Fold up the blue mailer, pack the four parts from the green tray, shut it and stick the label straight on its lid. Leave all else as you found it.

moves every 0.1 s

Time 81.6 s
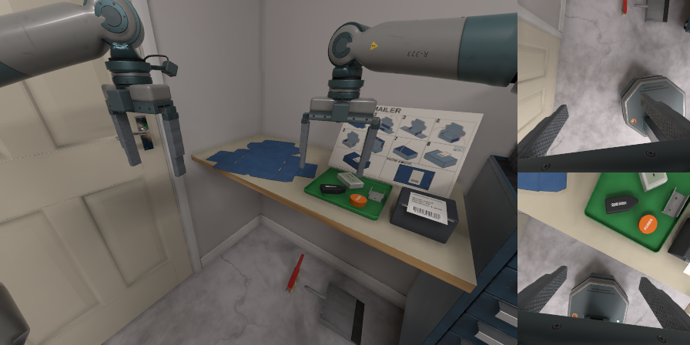C527 R546556358500600500592500462128e593502288 L442549346500600500592500462128e371510309 E523527

R501499498 L501499499
R501498499 L501498498
R501496499e498498502 L500496499e501497501
R500492499e498495502 L500492498e501493501
R500488498e499490502 L500487499e501489501
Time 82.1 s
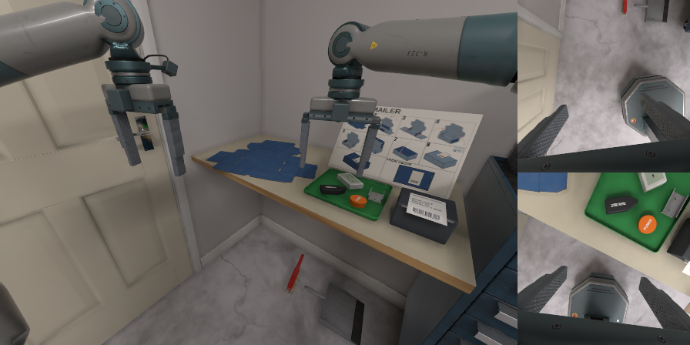C527 R546556358500600500592500462128e593503288 L442549346500600500592500462128e371511309 E523527

R500483498e499486502 L501483498e501484501
R501479498e499481502 L501479498e501480502
R501475499e499477502 L501475498e501476501
R501471499e498474502 L500471499e501473501
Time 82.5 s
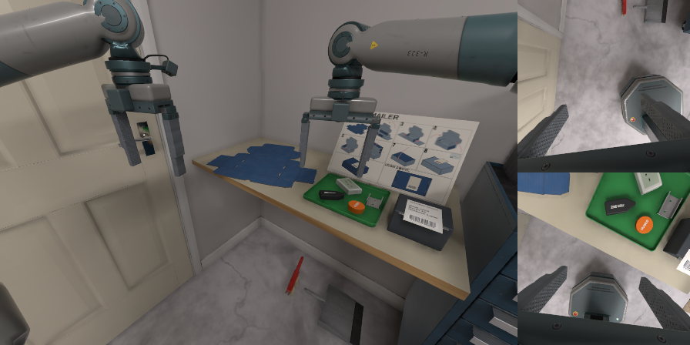C527 R546556358500600500592500462128e593503288 L442549346500600500592500462128e371511309 E523527

R500467498e497472501 L500467499e502470501
R500465498e497471501 L500464499e503469501
R500465498e497471501 L501465498e502469501
R501468498e498472502 L501468498e502470501
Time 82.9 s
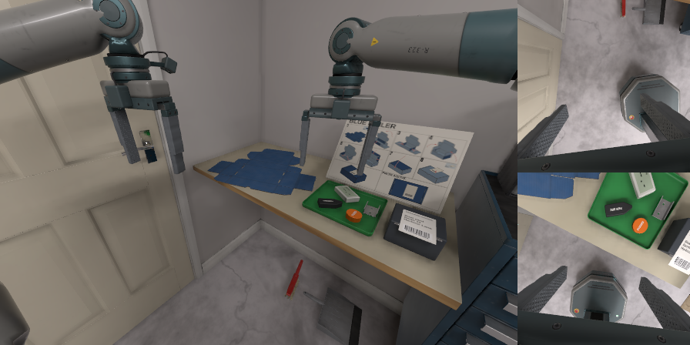C527 R546554358500600500592500462128e592503288 L442547346500600500592500462128e372511309 E523527

R501470499e499473502 L501470498e501471501
R501470499e498473502 L501469499e501471501
R501471499e499473502 L501470499e501472502
R500471498e499473502 L501470499e501471502
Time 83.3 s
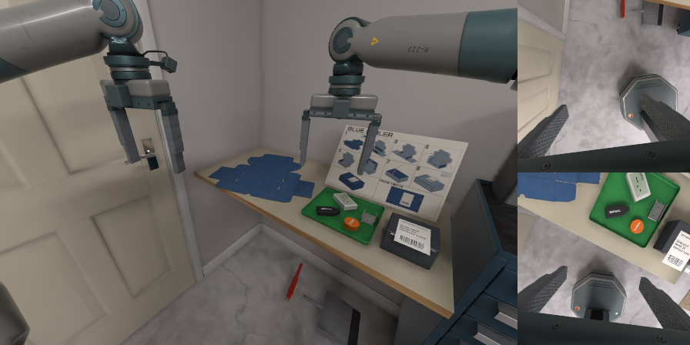C527 R546554358500600500592500462128e592503288 L442547346500600500592500462128e372511309 E523527

R500470498e499472502 L500470498e501471501
R500469498e498472502 L500469498e501470501
R501470498e498472502 L500470498e501471501
R501469498e498472502 L501469498e501471501
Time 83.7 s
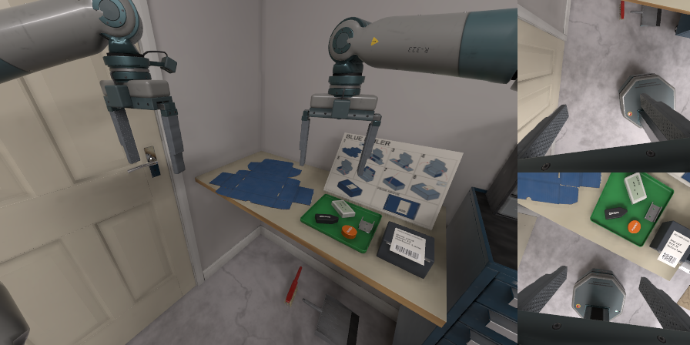C527 R546554358500600500592500462128e592503288 L442547346500600500592500462128e372511308 E523527

R501470499e498473502 L501470498e501471502
R501471499e499473502 L501471499e501471502
R501470499e498472502 L501470499e501471502
R500470498e499472502 L501470499e501471501
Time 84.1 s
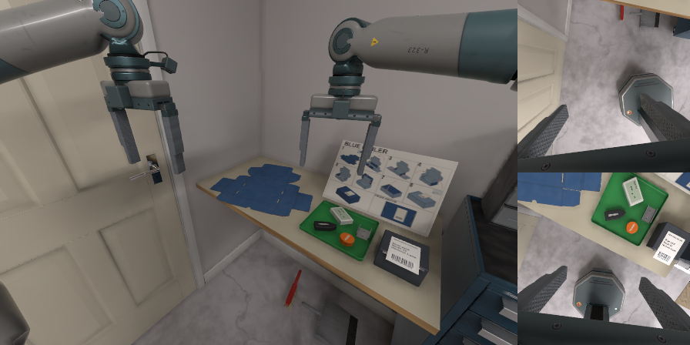C527 R546555358500600500592500462128e592503288 L442547346500600500592500462128e372511308 E523527

R500469498e498472502 L501468498e501470501
R500470498e498472502 L500469498e501471501
R501470498e499473502 L500470498e501471501
R501470498e498473502 L500470498e501471501
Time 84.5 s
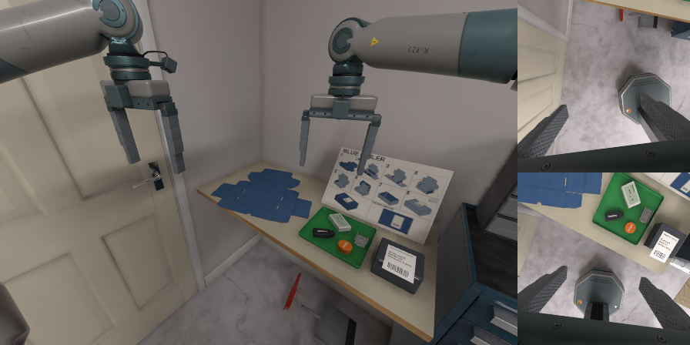C527 R546554358500600500592500462128e592503288 L442547346500600500592500462128e372511308 E523527

R501470498e498473502 L501470498e501471501
R501471498e498473502 L501471498e501472502
R501470498e498473502 L501470498e501471502
R501469498e498473502 L501469498e501471502
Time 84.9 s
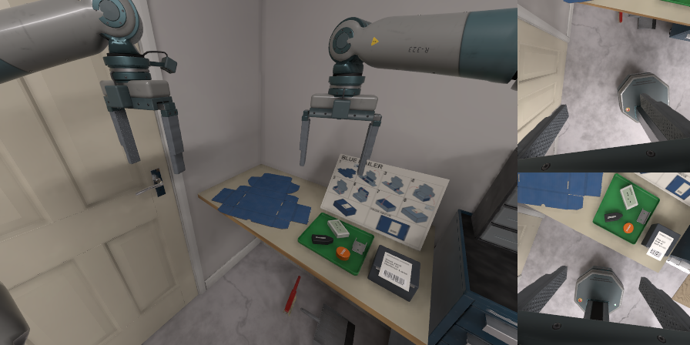C527 R546554358500600500592500462128e592503288 L442547346500600500592500462128e372511308 E523527

R501470498e498473502 L501470498e501471501
R500471498e498474502 L501470498e501472501
R500472498e498475502 L501472499e501473502
R500472499e498475502 L501472499e501473502
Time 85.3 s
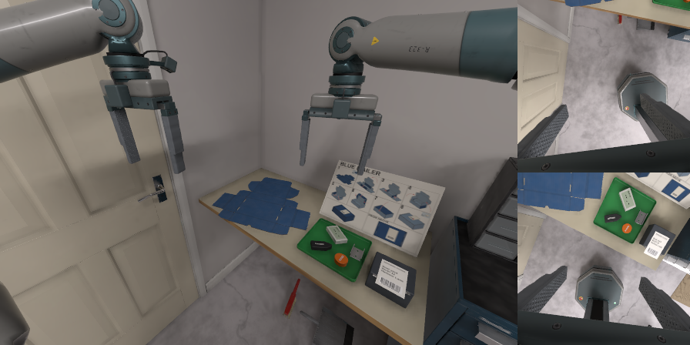C527 R546554358500600500592500462128e592503288 L442547346500600500592500462128e372511308 E523527

R501472499e498474502 L500472499e501473502
R501471499e498474502 L500471498e501472501
R501472498e499474502 L500471498e501472501
R501470498e498474502 L501470498e501471501
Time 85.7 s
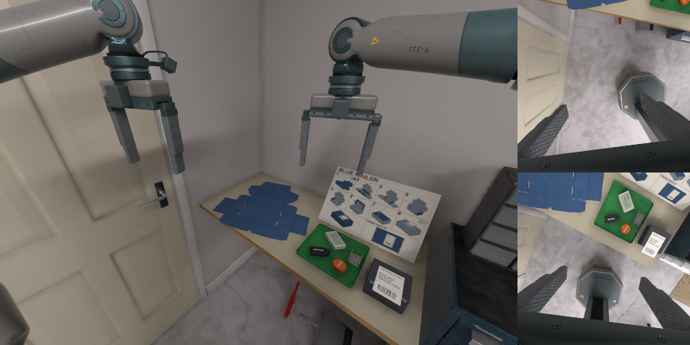C527 R546554358500600500592500462128e592503288 L442547346500600500592500462128e372511308 E523527

R501471498e499474502 L501471498e501472502
R501470498e498473502 L501470498e501471502
R500471498e498473502 L501471498e501471502
R500471498e498473502 L501471498e501471501
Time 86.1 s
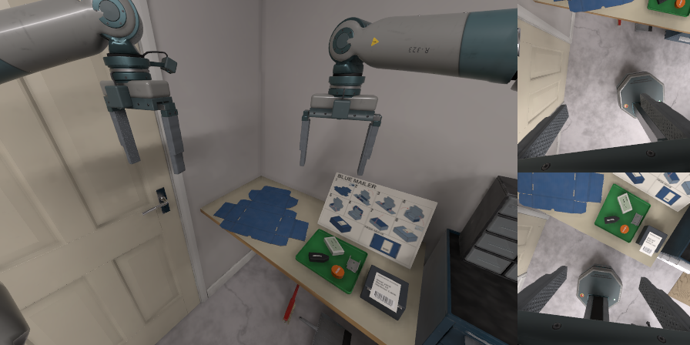C527 R546555358500600500592500462128e592503288 L442548346500600500592500462128e372511308 E523527

R500473498e499474502 L501473498e500472502
R501476498e500475503 L501476498e500474502
R501481498e500480503 L501480498e500479502
R501485498e500485502 L500484498e500484502
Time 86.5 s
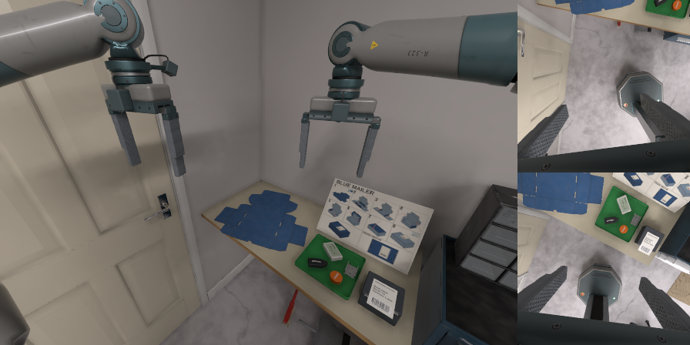C527 R546556358500600500592500462128e593503288 L442549346500600500592500462128e371511308 E523527

R501490498 L500489498
R501493498
hold
L501497498
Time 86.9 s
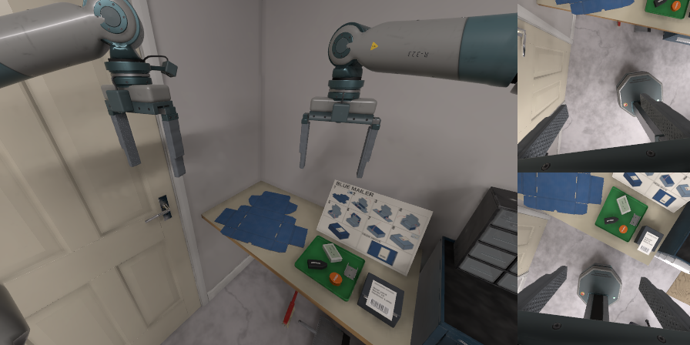C527 R546556358500600500592500462128e593502288 L441549346500600500592500462128e371511308 E523527

hold
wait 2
R501498498 L501498498
R500493498e498496502 L501493498e501493501
R500485498e498487502 L501485498e501485501
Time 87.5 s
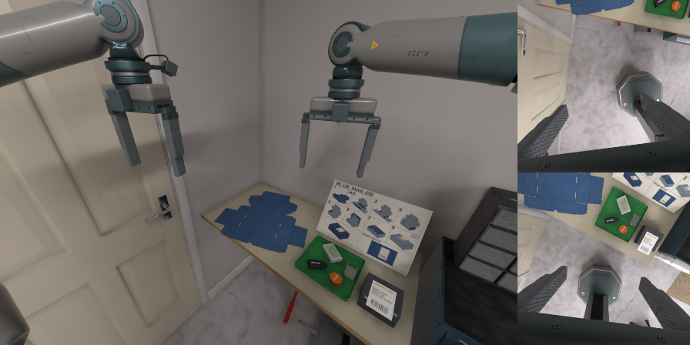C527 R546556358500600500592500462128e593502288 L442549346500600500592500462128e371510308 E523527

R500475498e498478502 L501475498e501476501
R501469497e497473502 L501468498e502471502
R501467497e497472502 L501466498e502470502
R501469498e498473502 L501469498e501471502
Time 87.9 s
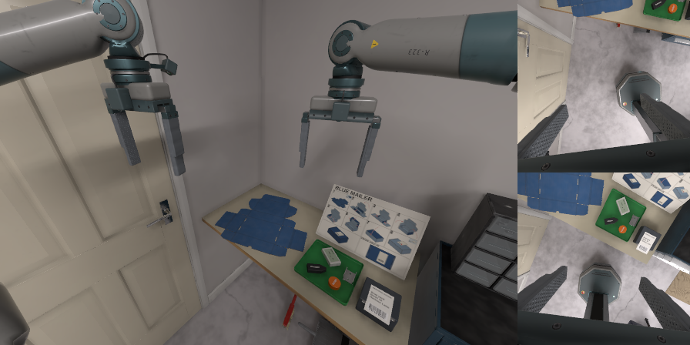C527 R546555358500600500592500462128e593502288 L442548346500600500592500462128e372510308 E523527

R501477498e499478503 L501477498e500476502
hold
hold
hold
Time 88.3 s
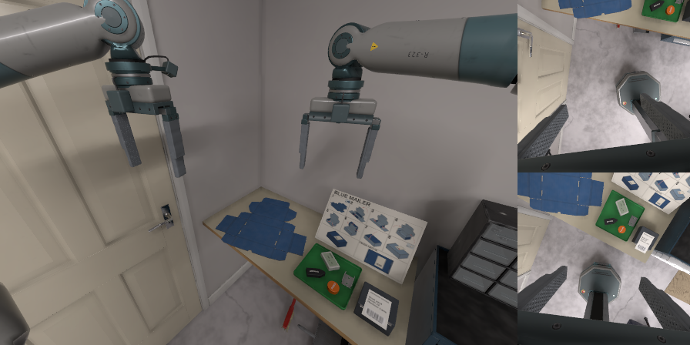C527 R546556358500600500592500462128e593502288 L442549346500600500592500462128e371511308 E523527

hold
R501498498
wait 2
R503505497499509505485 L511509506503500497485e501510510
R506514496497518510460 L522521516506501494460e502520518
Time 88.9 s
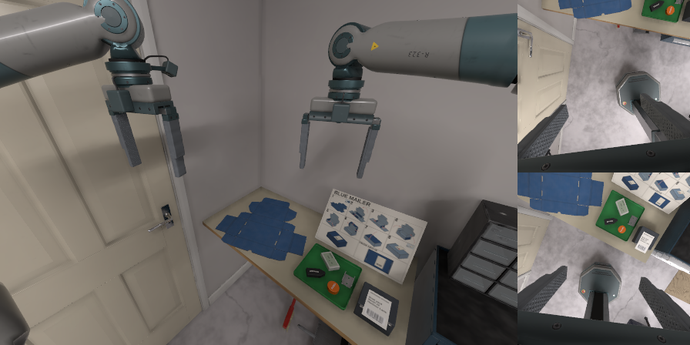C527 R546556358499600500592501460122e594502288 L442550347501600500592500462128e371511309 E523527

R511525497494530517464 L536538531510501490460
R515534500491539521469 L547549542512502487463
R516539502488545524500e547536496 L554556549514502484500
R516541503486548525473e549539494 L556560551514502482473
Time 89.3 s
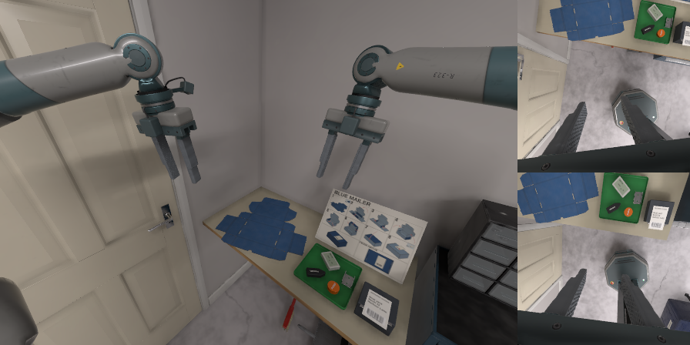C527 R549566358478598496569512429061e606510287 L455563358512599511591493460061e372519316 E523527

R515541503483550526500e549541491 L556561551515502480500
R515540504482550526475e549543488 L555561550515503479475
R515540504480550526500e547544485 L554560549515503478500
R516539506479550526493e546546482 L552559549514503478493
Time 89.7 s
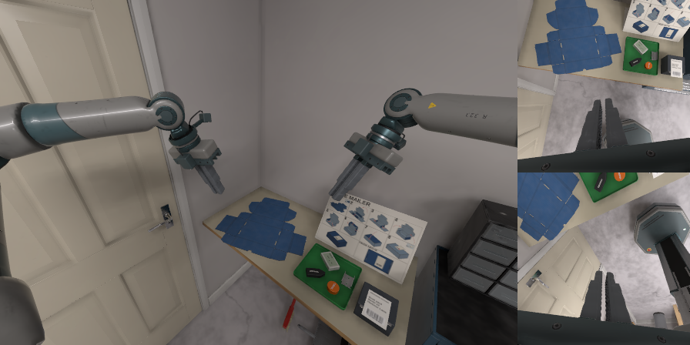C527 R554579360450587498519508402007e621523282 L472583375533591525588481456007e373528322 E523527

R518540507477549526500e543545480 L551557547514503477500
R519539508476548526500e540544478 L549556545514503476500
R519539508475548526500e537542476 L546554543513503476500
R519538508475547527500e534540475 L543552540512503476500
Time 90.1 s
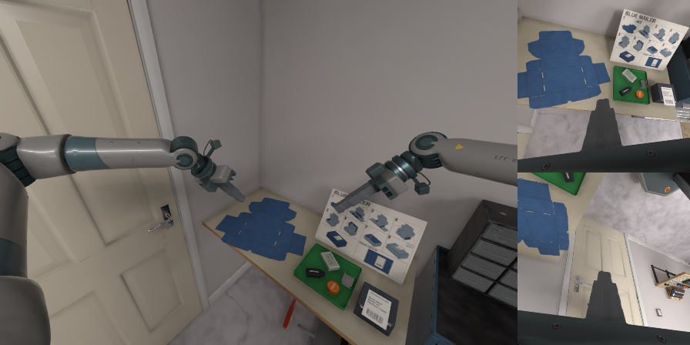C527 R559592363430570510467481408000e634536275 L487602390554577535580467450000e375539329 E523527

R519538508474547527500e531538474 L540550538511503476500
R521538509474546527500 L537548535509503477500
R521538509473546528500 L534547532508503478500
R522538510473545528500 L532545531507502480500
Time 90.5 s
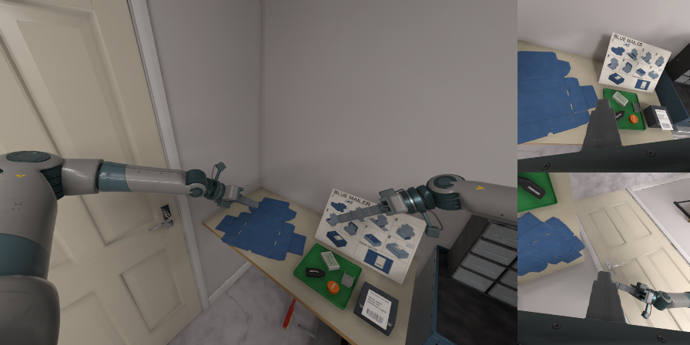C527 R565604366422554531439444444000e644547267 L500617403572558539568454443000e381551336 E523527

R522537509473544528500 L528544529505500483500
R522536508474542527500 L526541527504498485500e523568515
R521534507476539525500 L522537525503497486500e520572508
R520532506478536523500 L520534522503495488500e518575502
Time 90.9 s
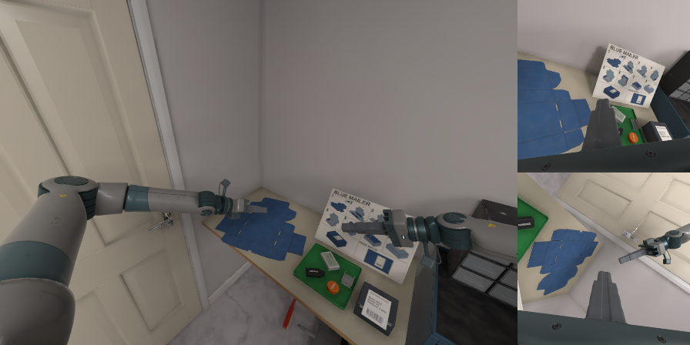C527 R571616369427543553446416493000e650556259 L508631411580543542560445441000e387569341 E523527

R519529506479534522500 L517531520503494489500e517577496
R518529505480533521500 L516530520503492490500e519580491
R518529505480533521500 L515530520503491490500e521582486
R519530504479534521500 L515530519502489490500e525586480
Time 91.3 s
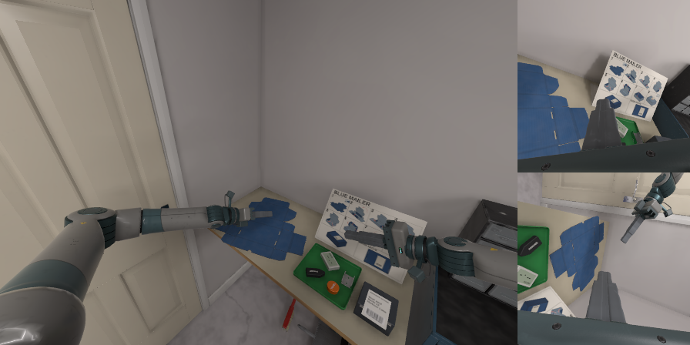C527 R577626372439541568471409529000e652563256 L514640418582532548557440443000e392592339 E523527

R520532504478535522500 L514531518501487490500e531589474
R521534503477537524500 L514532518500483489500e539595466
R523537502476540525500 L512534518498480489500e549598458
R524539501475543526500 L511535518495476490500e560598452
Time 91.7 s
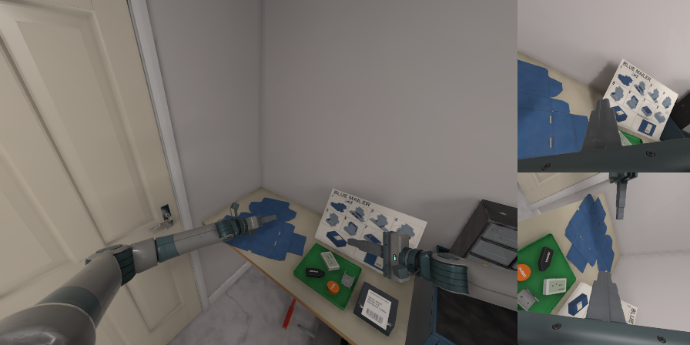C527 R584636374458546578511417555000e652569255 L520650424577524559557434451000e402619331 E523527

R525540500475545526500 L508536517491472492500e572592448
R524541498475547527500 L506536515486470494500
R524542496476548526500 L504536513481468495500
R523541495477549526500 L502534511476467496500
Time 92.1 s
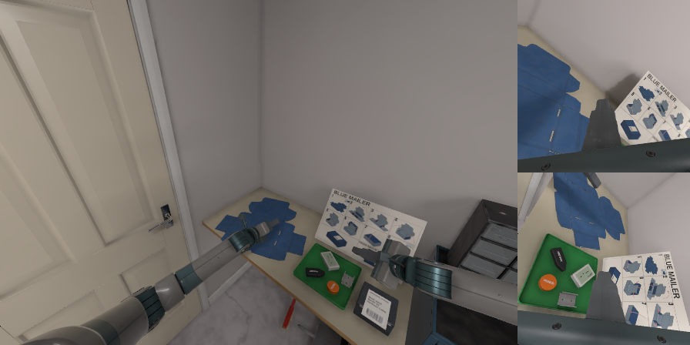C527 R591647374479557580556440558000e650577257 L523660429562525574562426473000e423644317 E523527

R523541493479549525500 L502533508471467498500
R522540492481551524500e481529520 L501530503465468499500
R520540490482552523500e478527522 L500527499460470499500e577490514
R519539488483553522500e476526524 L499522493456472499500e569475528
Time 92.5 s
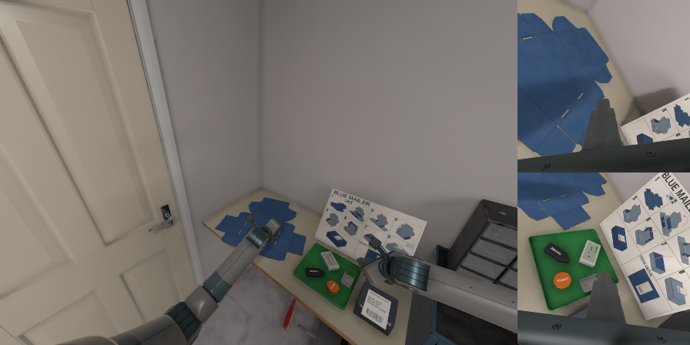C527 R598662372504574567595475521000e644587262 L523671432534553578560424525000e448650313 E523527

R518538487484554520500e474526524 L498518487453474499500
R515534486487551517500e475524522 L497512482455479499500
R512528486489545514500 L497507479459483499500
R508519489493533509500 L497502481469489499500
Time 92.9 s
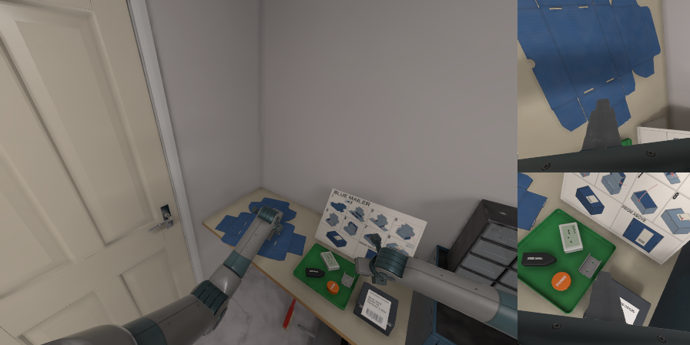C527 R604674368520586548595495468000e637595268 L522677428519584551547447570000e465640323 E523527

R504511492496519505500
L500498492491497500500
hold
hold
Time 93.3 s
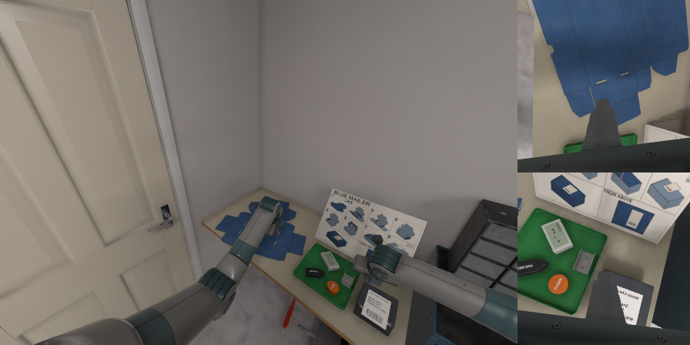C527 R605677367524588541588498453000e635597270 L522677424517591538543459581000e469635327 E523527

hold
hold
hold
R499498499
R498497499 L498497498
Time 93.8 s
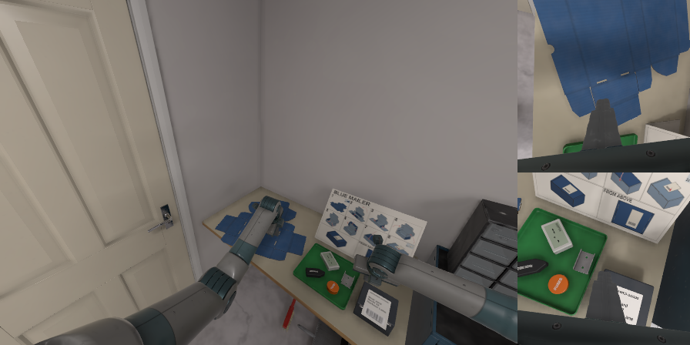C527 R605677367524588541588498453000e635597270 L522677425516591537543460581000e469635327 E523527

hold
hold
L498499499
hold
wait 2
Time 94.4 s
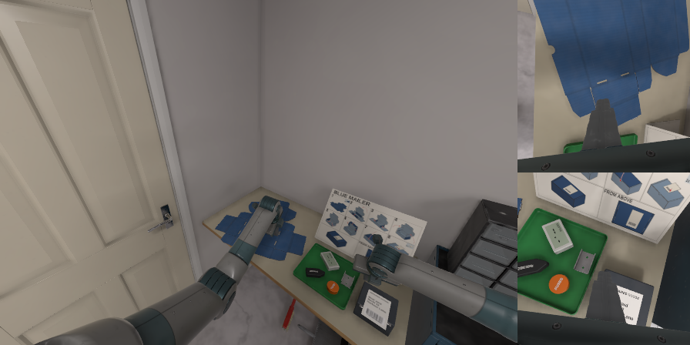C527 R605677367524588541588498453000e635597270 L522677424516591537543460581000e469635327 E523527

B501501500
B504505501
B511512503
B519521505
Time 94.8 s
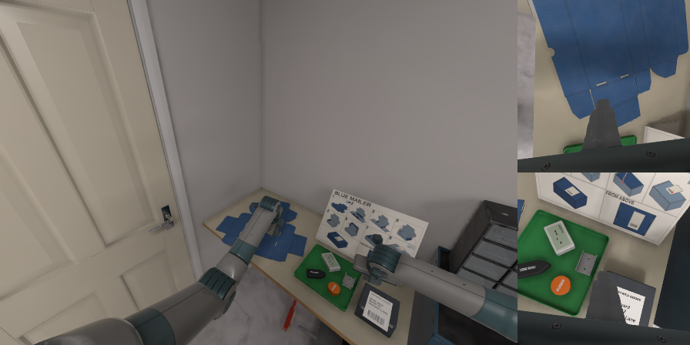C527 R605676368523588541588498453000e634597272 L521676425516591537543459581000e468635329 E523527

B527529507
B533536508
B537541510
B541546511
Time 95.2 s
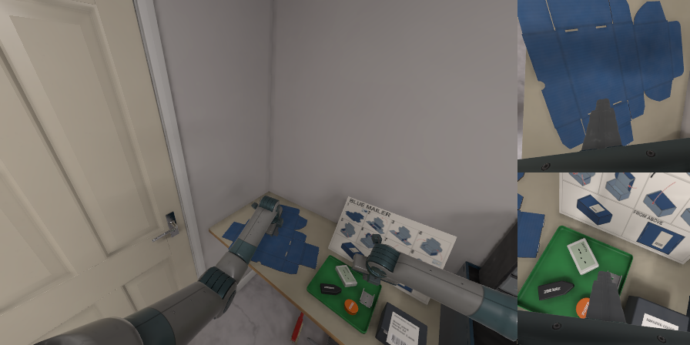C527 R605677367524588541588498453000e634597271 L521677425516591537543460581000e468634328 E523527

B544549511
B545550511
B545550512
B544549512
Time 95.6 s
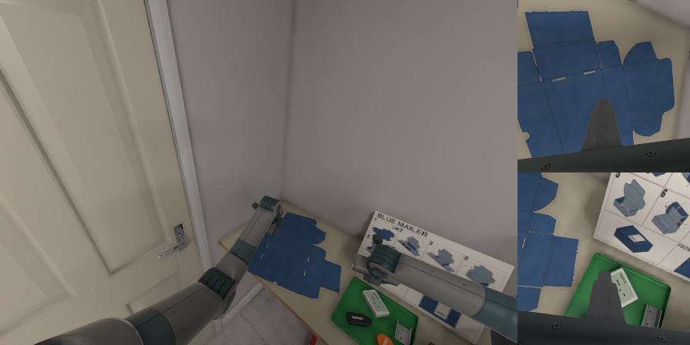C527 R605677367524588541588498453000e633597274 L522677425516591537543460581000e467635330 E523527

B541546511
B537541510
R500498497500500500500 B532535508
B526528507
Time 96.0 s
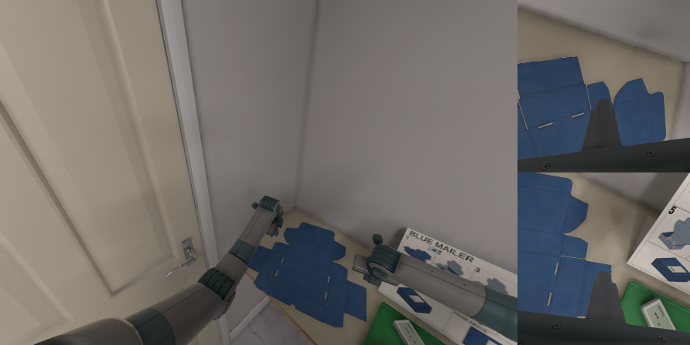C527 R605677366524588540588497453000e636597269 L522677424517591537542460581000e469635326 E523527

B519521505
B511512503
B504505501
hold
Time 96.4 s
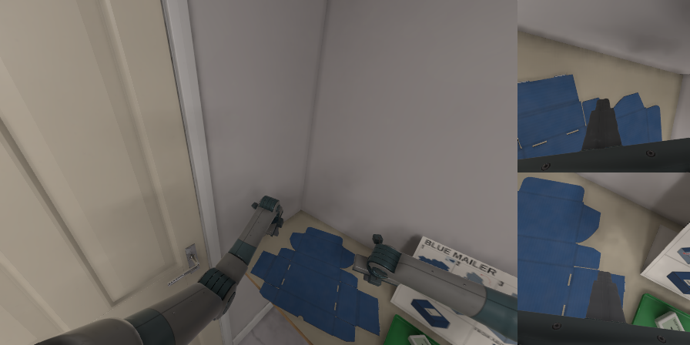C527 R605677366524588540588497453000e636596268 L522677423517592537542460581000e469635325 E523527

hold
R500499499
hold
hold
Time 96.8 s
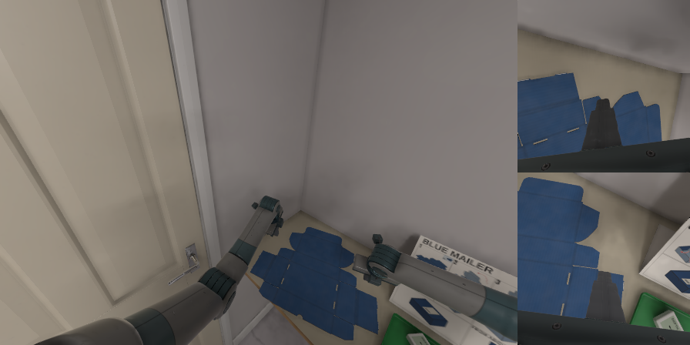C527 R605677367524588541588498453000e635597271 L522677425516591537543460581000e469635328 E523527

hold
hold
hold
hold
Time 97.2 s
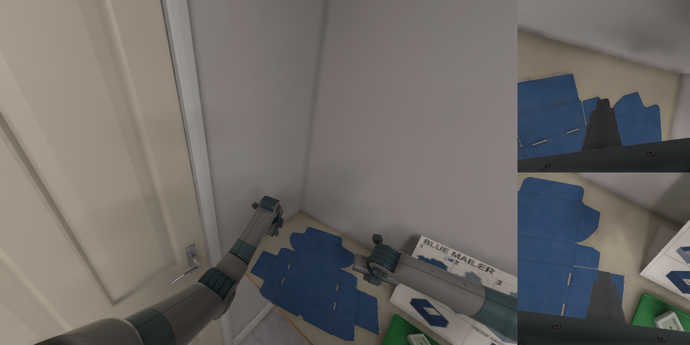C527 R605677367524588540588498453000e635597270 L522677424516591537543460581000e469635327 E523527

hold
hold
hold
hold
E488508
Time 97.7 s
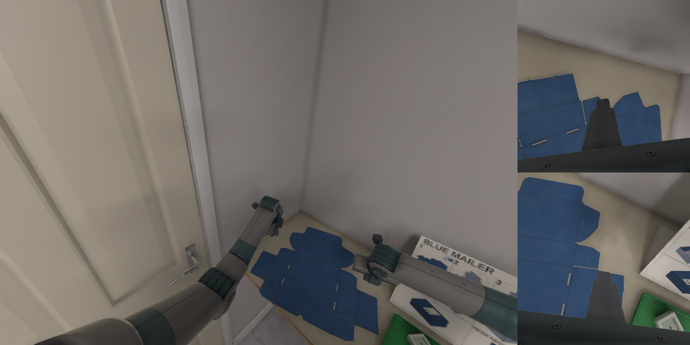C527 R605677367524588540588498453000e635597270 L522677424516591537543460581000e469635327 E523527

E461526
E427549
E400568
E390574
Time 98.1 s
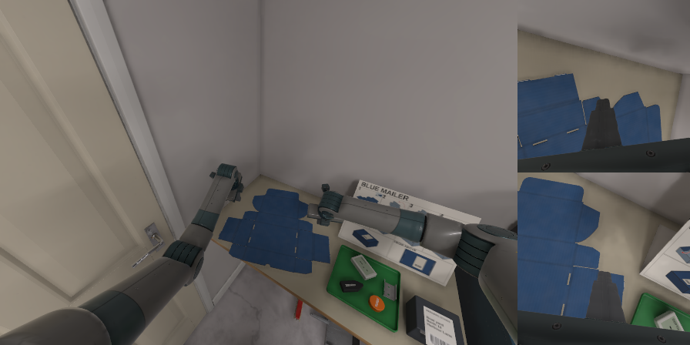C539 R558672393511588546598498482000e616592309 L462672423505591540517460590000e440630314 E505538

E401567
E431547
hold
hold
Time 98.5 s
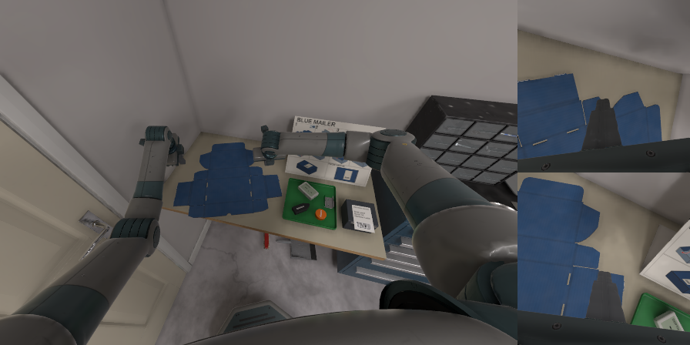C550 R508667404497588547599498511000e587588341 L406668405493591540490460591000e417626295 E489550

hold
hold
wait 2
R500509515498500500500 L499518505
R501520531497500500500 L498537510
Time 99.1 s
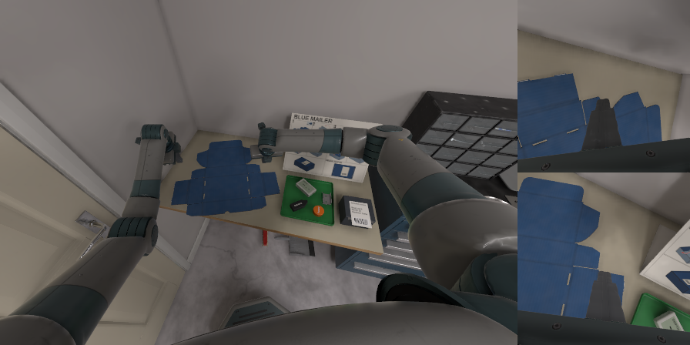C551 R506667405496588547599498512000e585588342 L405668405492591540489460591000e417625295 E488550

R501531542496500499500 L497553513
R501537543496500499500 L497557511
R500542535497500499500 L498558506
R501545526498500500500e461520498 L500554502
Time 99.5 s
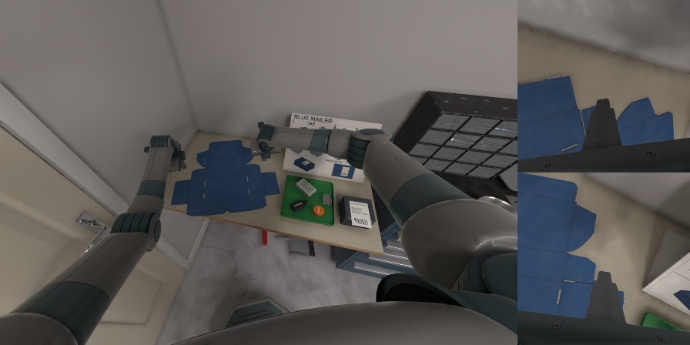C551 R506679418497591542599497512000e575592343 L404686409492592539489460591000e419623297 E488550

R501548514499500500500e465523495 L501538499
R502548507e468524493 L501521498
R501540502 L500512498
R501530500 L500512498
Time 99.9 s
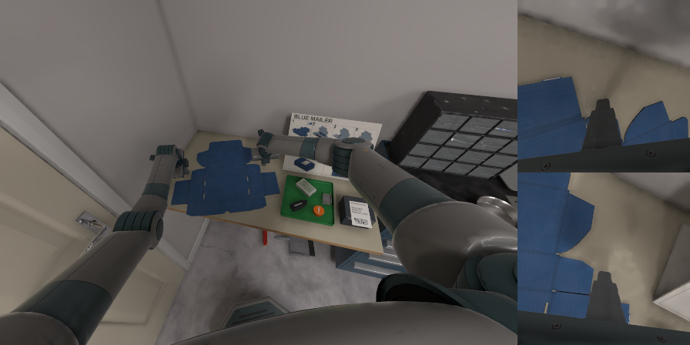C551 R507694422497592540599498512000e566598341 L404696409492591540489460591000e420623298 E488550

R500516499 L500510498
hold
hold
hold
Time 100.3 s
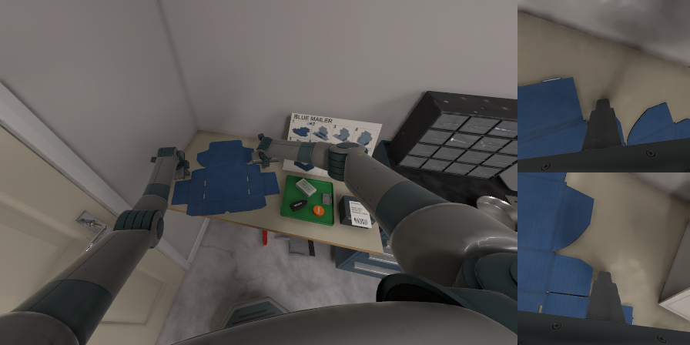C551 R507698423497591541599498512000e564601340 L404698409492591540489459591000e421622299 E488550

hold
R496500498 L504500499
R492500498 L507500500
R490499498 L510500500
R489499498 L510499500
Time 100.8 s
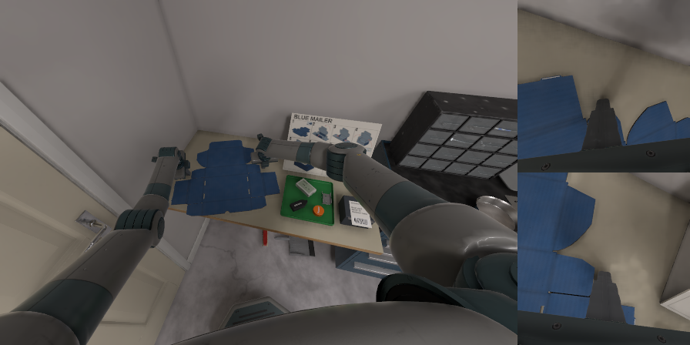C551 R505698423498591541599497512000e562601341 L405698410492591540489459591000e421622299 E488550

R492497498 L508497500
R495494498 L505495499
R496490498 L504490499
R495484498 L506485499
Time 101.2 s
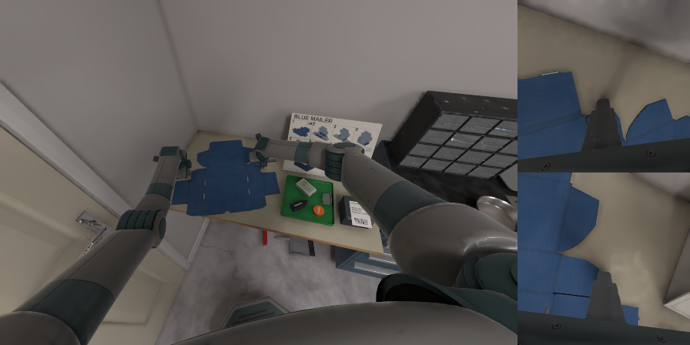C551 R504698422498591541599497512000e562600340 L406698410492591540489460591000e422623298 E488550

R492478497 L508479499
R489474497 L512474500
R484472496 L517472501
R479471496 L522471502
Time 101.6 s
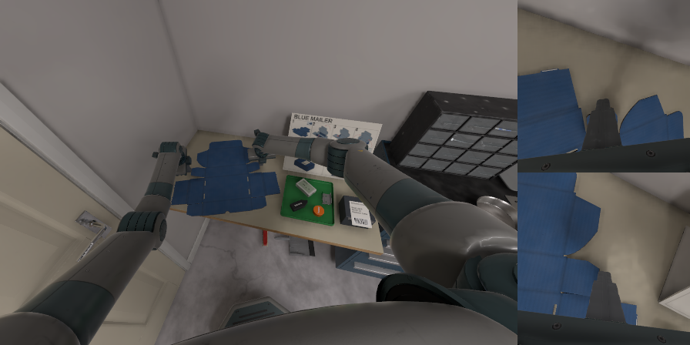C551 R502691422499591541599496512000e563597342 L408691410491591540489460591000e423624298 E488550

R473473495 L527474503
R468477495e479489505 L531478503
R465483494 L535484503
R462489494 L537490504500501498500
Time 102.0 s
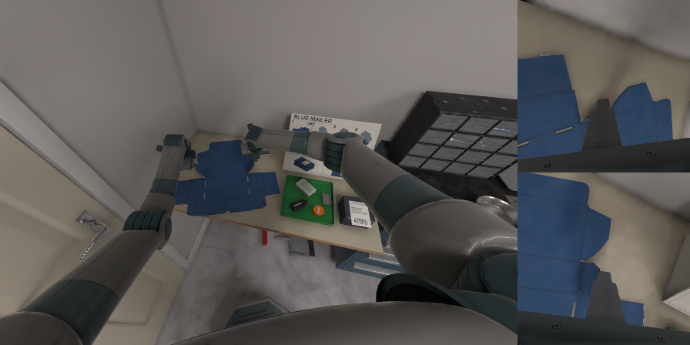C551 R494682422498591541599497512000e559594344 L416683412491591540489459591000e426624299 E488550

R462497494499499503500 L538497504500501496500e514496506
R463501495499499505500 L537503504501502494500
R465506495499499507500 L536510503501502493500
R467512495499498508500 L533516503501502492500
